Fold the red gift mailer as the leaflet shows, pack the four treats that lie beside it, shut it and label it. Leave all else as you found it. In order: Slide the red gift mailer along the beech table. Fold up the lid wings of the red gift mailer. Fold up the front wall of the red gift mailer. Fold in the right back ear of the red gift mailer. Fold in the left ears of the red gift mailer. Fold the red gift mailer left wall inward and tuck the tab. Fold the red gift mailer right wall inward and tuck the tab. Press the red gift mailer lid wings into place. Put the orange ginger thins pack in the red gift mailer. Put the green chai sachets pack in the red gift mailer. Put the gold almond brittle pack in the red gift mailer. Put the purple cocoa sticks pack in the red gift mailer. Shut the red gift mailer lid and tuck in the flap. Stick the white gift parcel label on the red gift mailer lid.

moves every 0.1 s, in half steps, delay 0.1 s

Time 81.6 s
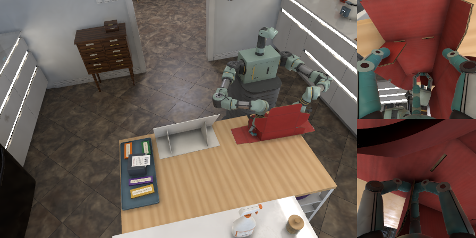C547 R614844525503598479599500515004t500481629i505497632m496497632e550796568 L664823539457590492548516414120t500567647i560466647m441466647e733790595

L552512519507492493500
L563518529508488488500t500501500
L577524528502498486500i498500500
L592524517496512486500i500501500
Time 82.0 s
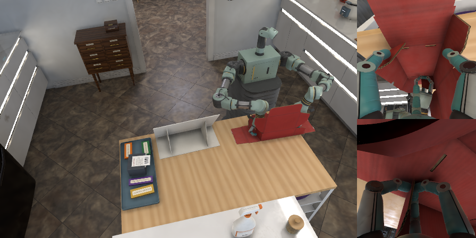C547 R614844525503598479599500514004t500480629i505497632m496497632e550796568 L671826542461592494551516416120t500568647i557465647m441466647e736789597

L602524499494522489500i502501500
L594522484493524493500
L559514464496518496500i502500499
L520506453
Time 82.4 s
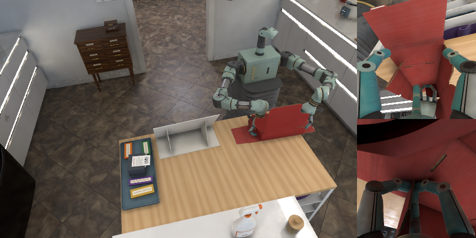C547 R614844525503598479599500514004t500480629i505497632m496497632e550796568 L687830542465594494543510410120t500568647i558466647m441466647e744789602

L476498458499506499500
L450498478
L447498512499498504500
L456498541499494507500
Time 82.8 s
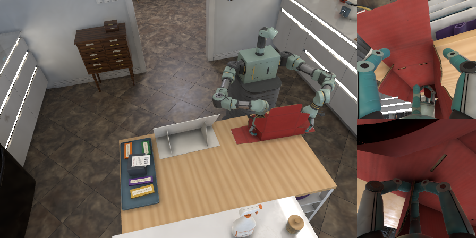C547 R614844525503598479599500514004t500480629i505497632m496497632e550796568 L684830536466594495539509408121t500568647i559466646m441466647e739787599

L465498557502490510500
L467496556503486508500
L460494545507478507500
Re503516500 L455492533512472505500t500498500e491518495
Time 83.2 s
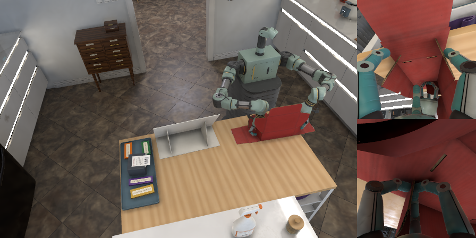C547 R614844525503598479599500514004t500480629i505497632m496497632e550796568 L677830544462592493544512411122t500570646i559466646m441466647e742791600

L464494519510478504500t500497500
L478496510
L493498505503496500500
Lt500497501
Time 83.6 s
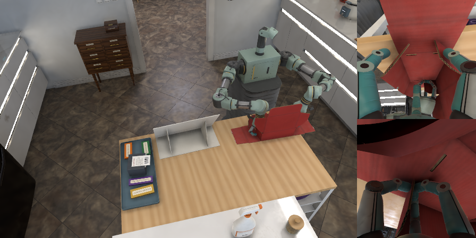C547 R614844525503598479599500515004t500480629i505497632m496497632e550796568 L672829547461592493554517418121t500569646i559466646m441466647e742793600

hold
hold
hold
L483498474503494500500
L464496453507490498500t500498500
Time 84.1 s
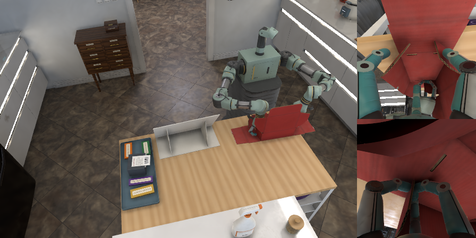C547 R614844525503598479599500515004t500480629i505497632m496497632e550796568 L672829547461592494554517418120t500568647i559466646m441466647e742793600

L443496450506490500500
L433496465503494503500
L428498482
L426498488498500506500i498500501
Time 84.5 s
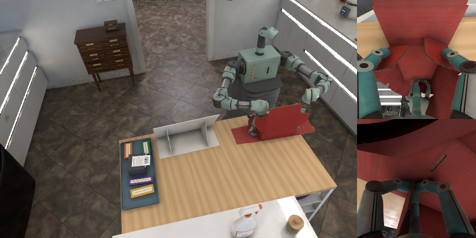C547 R614844525503598479599500514004t500480629i505497632m496497632e550796568 L665829540462592495558520421121t500568647i561466646m441466647e733791595

L420500491i497499501
L420500491t500494501
L444500494t500496501i496498501
Lt500499500i497498500
